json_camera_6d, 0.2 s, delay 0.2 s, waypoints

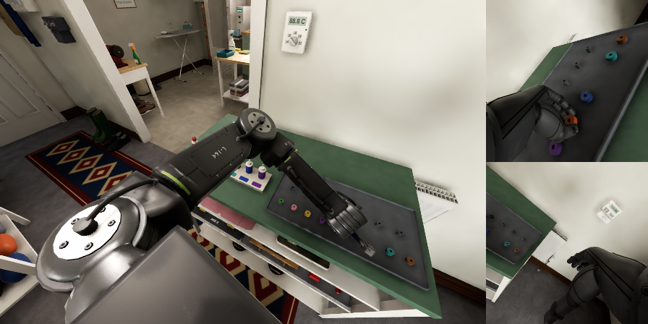R 535 254 137, 0 70 72, 61 -57 55, 81, tips 13 -10 103, 18 89 104, 3 90 105, -11 90 102, -24 88 86. L 318 216 542, 0 69 72, -77 46 -44, 13, tips 13 -25 104, 20 -50 106, 5 -52 105, -8 -34 54, -18 -33 49. Base. Head 38 46. Camera 559, 0 -70 -72
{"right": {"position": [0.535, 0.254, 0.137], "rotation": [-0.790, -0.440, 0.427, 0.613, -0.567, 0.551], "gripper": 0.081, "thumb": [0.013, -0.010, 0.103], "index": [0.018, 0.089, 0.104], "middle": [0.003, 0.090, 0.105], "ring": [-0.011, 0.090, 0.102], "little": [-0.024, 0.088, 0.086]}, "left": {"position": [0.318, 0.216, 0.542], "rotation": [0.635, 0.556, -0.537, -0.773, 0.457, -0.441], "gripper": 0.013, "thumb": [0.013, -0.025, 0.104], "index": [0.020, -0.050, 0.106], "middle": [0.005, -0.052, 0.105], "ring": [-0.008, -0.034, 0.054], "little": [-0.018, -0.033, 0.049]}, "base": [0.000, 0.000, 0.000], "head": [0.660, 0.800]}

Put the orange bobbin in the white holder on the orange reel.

{"right": {"position": [0.535, 0.255, 0.137], "rotation": [-0.790, -0.439, 0.428, 0.613, -0.567, 0.550], "gripper": 0.081, "thumb": [0.013, -0.010, 0.103], "index": [0.018, 0.089, 0.104], "middle": [0.003, 0.090, 0.105], "ring": [-0.011, 0.090, 0.102], "little": [-0.024, 0.088, 0.086]}, "left": {"position": [0.313, 0.163, 0.494], "rotation": [0.634, 0.556, -0.537, -0.773, 0.457, -0.440], "gripper": 0.000, "thumb": [0.014, -0.035, 0.101], "index": [0.019, -0.044, 0.104], "middle": [0.005, -0.048, 0.103], "ring": [-0.008, -0.034, 0.051], "little": [-0.017, -0.033, 0.046]}, "base": [0.000, 0.001, 0.000], "head": [0.658, 0.800]}
